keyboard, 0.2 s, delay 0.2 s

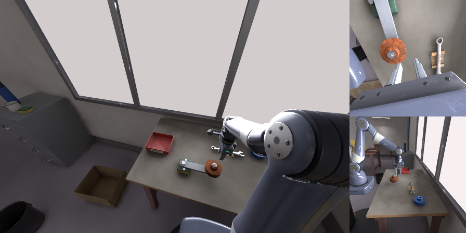R 254 563 370, 1 100 0, 18 0 98, 33. Base. Camera 706, 0 62 78, 100 0 0

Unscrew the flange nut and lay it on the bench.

> a13 r5 s12 e20
